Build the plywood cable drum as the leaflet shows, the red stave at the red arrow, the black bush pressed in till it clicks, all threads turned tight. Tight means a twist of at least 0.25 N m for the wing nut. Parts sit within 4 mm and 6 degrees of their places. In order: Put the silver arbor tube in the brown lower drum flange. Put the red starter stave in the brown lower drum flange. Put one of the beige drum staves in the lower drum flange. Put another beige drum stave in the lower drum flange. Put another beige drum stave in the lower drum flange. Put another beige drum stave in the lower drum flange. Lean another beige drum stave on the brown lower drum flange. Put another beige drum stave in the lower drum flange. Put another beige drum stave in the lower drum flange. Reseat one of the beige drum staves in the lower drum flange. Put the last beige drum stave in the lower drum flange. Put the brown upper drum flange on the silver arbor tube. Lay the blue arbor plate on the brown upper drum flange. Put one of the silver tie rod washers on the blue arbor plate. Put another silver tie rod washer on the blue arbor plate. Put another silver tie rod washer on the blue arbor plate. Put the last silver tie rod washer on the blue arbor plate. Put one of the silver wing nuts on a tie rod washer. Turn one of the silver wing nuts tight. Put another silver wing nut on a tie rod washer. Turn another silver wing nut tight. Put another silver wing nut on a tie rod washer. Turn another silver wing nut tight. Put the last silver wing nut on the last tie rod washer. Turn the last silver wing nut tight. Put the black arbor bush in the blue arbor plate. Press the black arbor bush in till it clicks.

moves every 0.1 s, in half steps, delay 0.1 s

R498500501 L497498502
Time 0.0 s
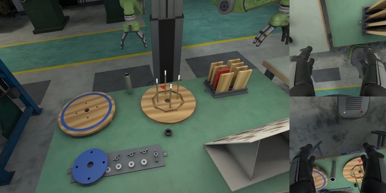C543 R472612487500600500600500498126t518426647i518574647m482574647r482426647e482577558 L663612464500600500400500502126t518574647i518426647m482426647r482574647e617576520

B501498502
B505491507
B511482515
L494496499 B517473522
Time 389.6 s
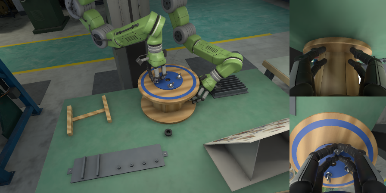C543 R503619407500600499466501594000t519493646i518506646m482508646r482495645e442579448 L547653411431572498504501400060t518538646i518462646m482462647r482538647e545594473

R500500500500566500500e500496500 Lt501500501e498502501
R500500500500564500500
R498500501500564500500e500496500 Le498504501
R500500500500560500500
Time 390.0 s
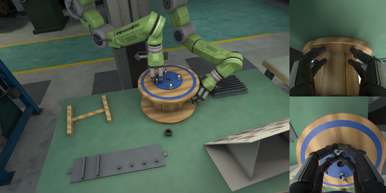C543 R503619407500600499513501599000t519493646i518506646m482508646r482495645e442578448 L547653411431572497504500400060t518538647i518462646m482462647r482538647e545594473

R500500500500538500500
hold
Rt500502499
hold
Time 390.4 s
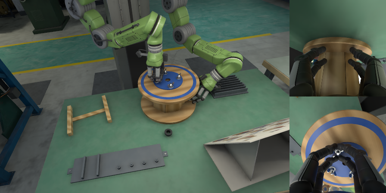C543 R503619407500600499535501594000t519493646i518506646m482508646r482495645e442579448 L547653411431572497504500400060t518538647i518462646m482462647r482538647e545594473

R500500500500504500500
R500500500500526500500e498496501 Lt501501500e500504500
R500500500502550499500
R500500500502562499500e498498501
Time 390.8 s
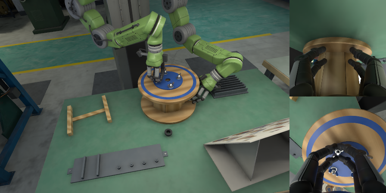C543 R503619407500600500551500586000t519493646i518506646m482508646r482495645e442579448 L547653411431572497504500400060t518538647i518462646m482462647r482538647e545595473

R500500500500564500500 Li500500501
R500500500500564500500e500500500 Le500500500
R500500500500560500500e498498501 Le498504501
R500500500500540500500
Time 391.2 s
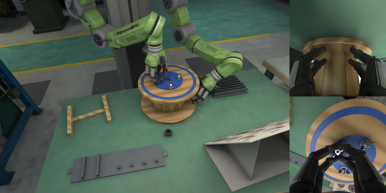C543 R503619407500600500583500555000t519493646i518506646m482508646r482495645e442578448 L547653411431572498504500400060t518538647i518462646m482462647r482538647e545594473

Rr500502500
hold
hold
R500500500500524500500
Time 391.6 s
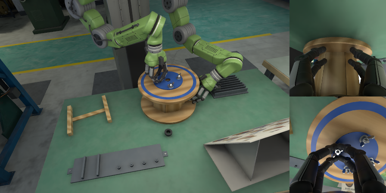C543 R503619407500600500587500550000t519493646i518506646m482508646r482495645e442578448 L547653411431572498504500400060t518538647i518462647m482462647r482538647e545594473

R500500500500548500500e500500500 Le498504501
R500500500500560500500 Lt501500500
R500500500500558500500e500498500 Le498504501
R500500500500538500500
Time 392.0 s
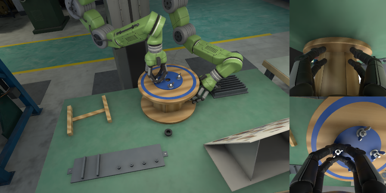C543 R503618407500600499599500515000t519493646i518505646m482508646r482496645e442578448 L547653411431572498504500400060t518538646i518462647m482462647r482538647e545595473

Ri500499499m500496498
Rt500502498
Rr500501499
R500500500500506500500
R500500500500522500500
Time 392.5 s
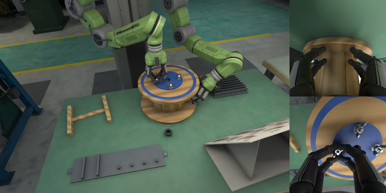C543 R503619407500600499600500510000t519492646i518505645m482509646r482496645e442578448 L547653411431572498504500400060t519538646i518462647m482462647r482538647e545595473

R500500500500538500500e500502500
R500500500502548499500m500496499
R500500500502546499500e500500500 Le498502501
R500500500500530500500r500499500
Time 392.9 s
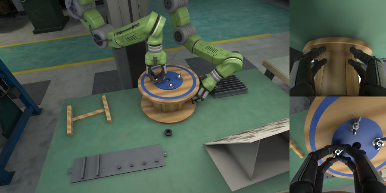C543 R503619408500600500599500484000t519492646i518505645m482509646r482496644e442579448 L547653411431572498504500400060t519538646i518462647m482462647r482538647e545595473

Rm500496498r500499500
R500500500500506500500
hold
R500500500500496500500t500502499 L498508504t501500501
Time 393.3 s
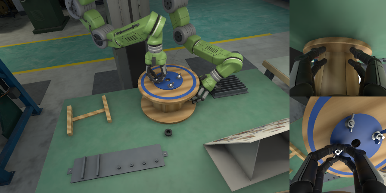C543 R503619408500600500597500476000t519492645i518505645m482509646r482496644e442579448 L547653411431572498504500400060t519538646i518462647m482462647r482538647e545595473

R500500500500454500500t500499500i500503501m500501500r500496501 L498498504
R500498500500418500500t500493501i500509501m500507501r500489502 L501486504
R498482501500434500500t500489501i500513501m500512501r500486502 L515480504
R498464501m500510501 L531482501t499500499i500500499
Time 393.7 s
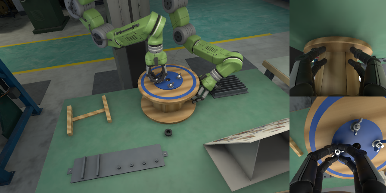C543 R503618407500600500599500514006t519488646i518510646m482512646r482489646e442576448 L548651411431572498504501400060t519538647i518462647m482462647r482538647e545595473

R497462502499502498500t500496500i500506500m500505500r500495500 L545484503
R498468501499514498500i500501500m500501500r500499500 L554484505
R498476501500534500500t500501500m500499500r500501500 L554484505
R498482501501550502500 L544486502500500497500
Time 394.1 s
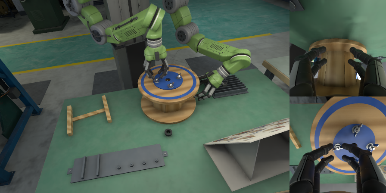C543 R503611407501600499599499511020t519482646i518518646m482519646r482481646e442573448 L558648411431572498504500400060t518538646i518462646m482462647r482538647e551592469

R498488501500550500500t500501500i500499500m500498500r500501500 L530490503501500482500
R498492501500542500500t500501500r500501500 L518494501503500465500
R497496502500526500500r500501500 L508496501503502448500
R497496502500514500500i500499500r500501500 L506496501503502438500
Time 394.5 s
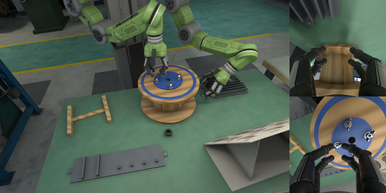C543 R504609407500600500598500478018t519483646i518517646m482517646r482482647e443573447 L564647411444583499504501400060t518538646i518462646m482462647r482538647e548592472

L507496500502500433500
Rt500501500m500499500r500501500 L510496500503500438500
L510498500501500449500
L510500500502500463500
